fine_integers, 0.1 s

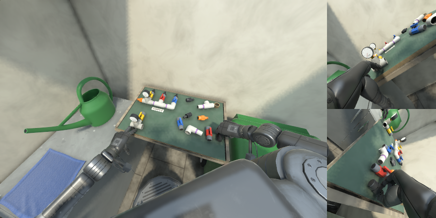R 224 -438 38, 24 -29 -93, 77 64 0, 1, tips 15 36 124, 16 60 125, 6 44 66, -10 41 58, -21 40 53. L 376 51 18, 35 -24 -90, -74 52 -43, 96, tips 15 12 123, 23 -106 124, 6 -106 125, -10 -40 66, -22 -39 60. Base. Head -20 49. Camera 62 -29 600, 61 -23 -76, -35 -94 0
22378,-43763,3774,11759,25228,-2264,68,1508,3615,12353,1624,5983,12510,644,4384,6565,-979,4062,5789,-2132,4009,5274,37621,5123,1834,-13305,25544,-5742,9600,1502,1229,12298,2323,-10596,12421,630,-10643,12497,-975,-4043,6636,-2169,-3919,6011,0,0,0,-3570,8635

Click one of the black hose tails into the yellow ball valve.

22631,-43497,5580,11702,25248,-2242,31,1685,5077,11802,1864,4463,11985,643,4384,6307,-994,4068,5770,-2130,4106,5106,37706,4924,1809,-13473,25460,-5666,9600,1501,1201,12308,2329,-10592,12429,634,-10627,12498,-974,-4060,6657,-2142,-3953,6044,-3,1,1,-3570,8635
